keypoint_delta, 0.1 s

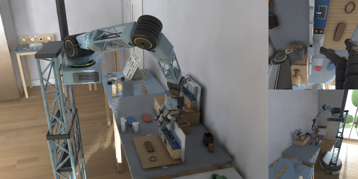R 215 836 1441, -2 99 17, -98 2 -20, 30, tips 0 -26 175, 30 96 176, 0 27 177, -30 101 174. Base. Camera 1046, -1 40 92, 100 3 0

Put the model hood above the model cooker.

R500500499486500498514499504t500509497i500500500m500485495r500500500 B500500500
